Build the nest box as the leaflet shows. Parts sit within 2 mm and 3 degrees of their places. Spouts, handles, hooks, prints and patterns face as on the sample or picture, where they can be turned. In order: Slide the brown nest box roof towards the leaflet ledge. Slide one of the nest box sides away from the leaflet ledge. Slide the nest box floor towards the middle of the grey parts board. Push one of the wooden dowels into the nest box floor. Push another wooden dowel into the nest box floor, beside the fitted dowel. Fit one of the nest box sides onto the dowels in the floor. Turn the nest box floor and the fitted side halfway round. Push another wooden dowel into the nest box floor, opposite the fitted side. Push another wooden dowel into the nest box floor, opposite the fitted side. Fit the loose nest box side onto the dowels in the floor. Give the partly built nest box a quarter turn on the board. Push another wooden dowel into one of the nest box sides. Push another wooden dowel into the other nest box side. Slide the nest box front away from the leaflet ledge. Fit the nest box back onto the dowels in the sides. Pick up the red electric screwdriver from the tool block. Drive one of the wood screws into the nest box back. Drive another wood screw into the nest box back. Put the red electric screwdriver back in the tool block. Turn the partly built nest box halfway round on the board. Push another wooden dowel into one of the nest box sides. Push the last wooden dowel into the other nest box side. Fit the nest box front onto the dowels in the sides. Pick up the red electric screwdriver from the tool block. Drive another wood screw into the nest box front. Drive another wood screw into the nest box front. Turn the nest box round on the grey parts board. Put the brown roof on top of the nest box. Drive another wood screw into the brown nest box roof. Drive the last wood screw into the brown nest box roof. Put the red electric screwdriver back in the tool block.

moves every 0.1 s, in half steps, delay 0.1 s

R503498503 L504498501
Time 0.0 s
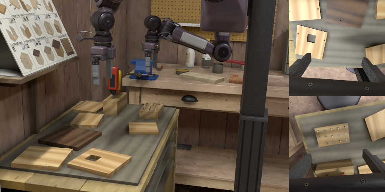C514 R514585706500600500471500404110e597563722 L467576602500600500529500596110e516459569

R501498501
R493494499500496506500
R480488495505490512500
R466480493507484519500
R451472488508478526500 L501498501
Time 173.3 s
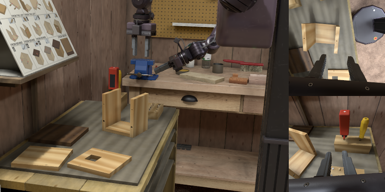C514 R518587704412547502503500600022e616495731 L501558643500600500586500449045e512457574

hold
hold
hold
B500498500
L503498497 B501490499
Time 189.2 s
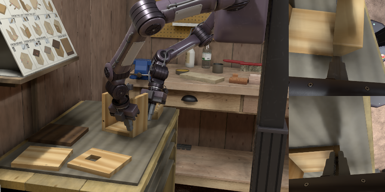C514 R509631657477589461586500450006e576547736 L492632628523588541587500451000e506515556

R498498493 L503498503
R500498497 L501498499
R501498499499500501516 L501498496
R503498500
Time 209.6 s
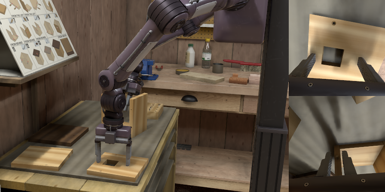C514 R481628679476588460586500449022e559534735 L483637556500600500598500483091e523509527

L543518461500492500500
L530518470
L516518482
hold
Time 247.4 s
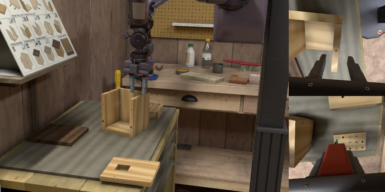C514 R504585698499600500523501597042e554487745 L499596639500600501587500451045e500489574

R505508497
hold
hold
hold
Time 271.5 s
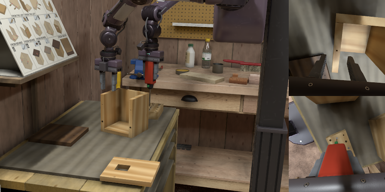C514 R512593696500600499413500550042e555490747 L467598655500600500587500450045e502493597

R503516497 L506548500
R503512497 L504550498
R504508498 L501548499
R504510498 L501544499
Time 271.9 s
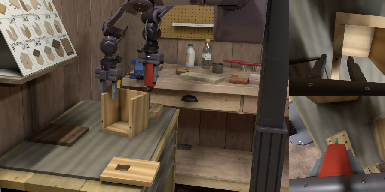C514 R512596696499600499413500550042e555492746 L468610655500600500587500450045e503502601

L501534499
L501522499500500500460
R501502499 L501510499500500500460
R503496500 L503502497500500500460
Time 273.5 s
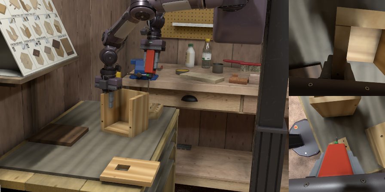C514 R512582699490596473412504548042e576489759 L467617656500600500587500450016e504506603

R498508517459500519500
R497512519459498519500
R494516522459498519500
R493520526460500521500
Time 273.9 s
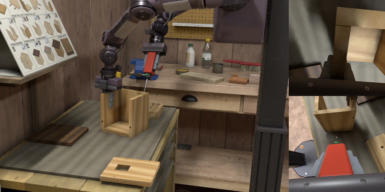C514 R511585704477577441411507545042e594497763 L467617656500600500587500450016e504506603

R493526529462500522500
R490532532462500522500
R488536532462502522500
R489540530463502523500
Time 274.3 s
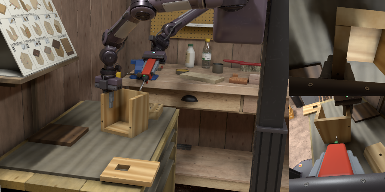C514 R509591710467555423410506543042e595502763 L467617656500600500587500450016e504507603

R492542527464504525500
R491540522466506523500
R492542515467508522500
R492544509467510522500
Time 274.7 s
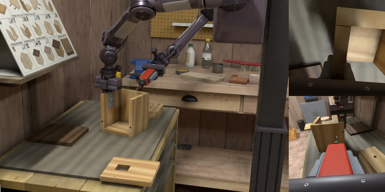C514 R506600717458525413410502544042e590519759 L467617656500600500587500450016e504506603

R493540499474510517500
R491534486482510511500
R486518479489506506500
R489508477
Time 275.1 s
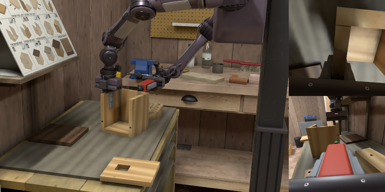C514 R504610719451503413413499549042e589541746 L467617656500600500587500450016e504506603

R492500485
hold
hold
hold
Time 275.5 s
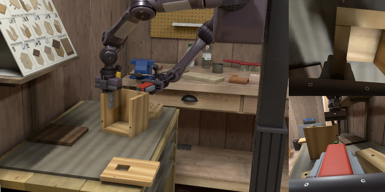C514 R502612716450500413413500550042e587544743 L467617656500600500587500450016e504506603

hold
hold
R503494494499500501500 L504494496
hold
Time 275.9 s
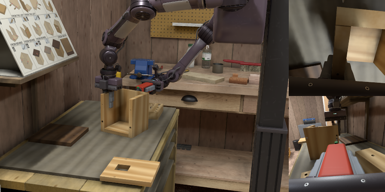C514 R502611716450501413413500550042e587544743 L467617656500600500587500450016e504506603

hold
R501496496
R501496493
R498494490
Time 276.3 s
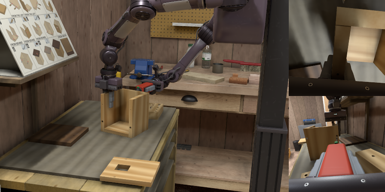C514 R502611716450500413413500550042e587545743 L468617656500600500587500450016e504506603

R497494489
R497494489
R498496487
R498496487
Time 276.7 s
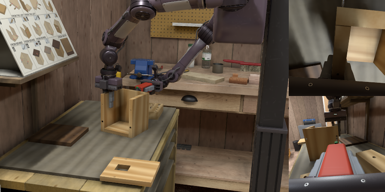C514 R501611714450500413413500550042e586544743 L467617656500600500587500450016e504506603

R498496490
R498496490
R498496490
R498496487
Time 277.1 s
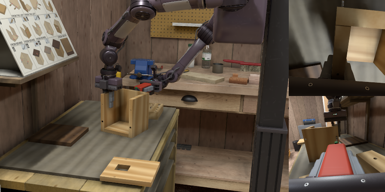C514 R500611712450500413413500550042e586545743 L467617656500600500587500450016e504506603

R499496489
R498498490
hold
R501496496
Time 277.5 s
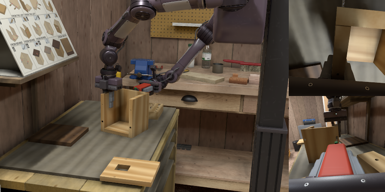C514 R499611711450500413413500550042e585545742 L467617656500600500587500450016e504506603

hold
hold
hold
R503496494
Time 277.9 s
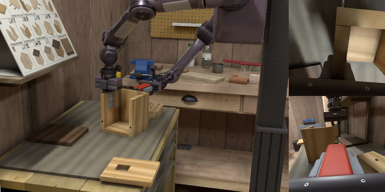C514 R499611711450500413413500550042e585545742 L467617656500600500587500450016e504506603

R500496492
R497496489 L505494497
R496496486 L506494500
R496496486 L507496501
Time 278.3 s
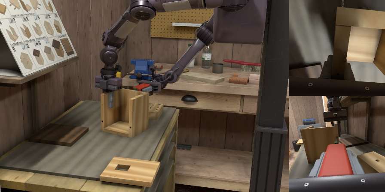C514 R498611710450500413413500550042e585545742 L468617656500600500587500450016e504506603

R496496486 L509496505
R495494482 L512494508
R493494478 L513494512
R493496475 L514496515
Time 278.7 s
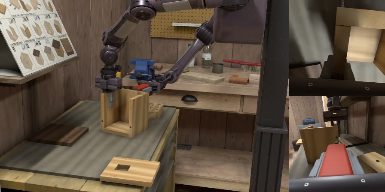C514 R498612709450500414414500550042e585545742 L467617655500600499587500451016e504506603

R492494474 L517496518
R490494472
R491494471
R491494471
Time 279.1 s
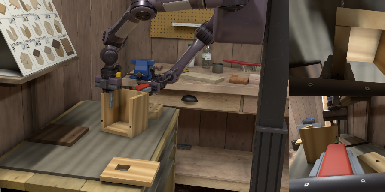C514 R498612709450500414414499550042e584545742 L467616655499600498587500451016e504506604

hold
R490494472 L518496519
hold
hold
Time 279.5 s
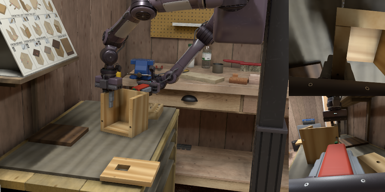C514 R497612708450500414414499550042e584545741 L467616655499600499587500451016e504506604

R490496472
hold
hold
hold
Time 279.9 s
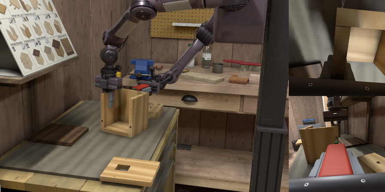C514 R497612708450499413413499550042e584545741 L467616655499600498587500451016e504506604

hold
hold
R493496475
hold
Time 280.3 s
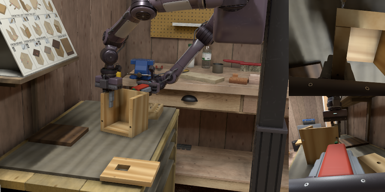C514 R497612708450499413413499550042e584545741 L467616655499600498587500451016e505506604

hold
hold
hold
R493496475
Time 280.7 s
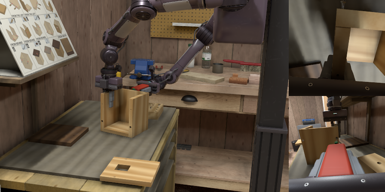C514 R497612707450499414414499550042e584545741 L467616656499600498587500451016e505506604

R490496472 L518498519
R490496469
R487496467 L518496522
R487496467 L520496523
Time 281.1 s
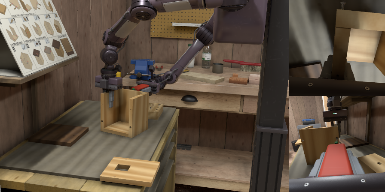C514 R497612707450499414414498550042e584545741 L467616656499600498587500451016e505507604

R488496465
R488494465
hold
R488496465
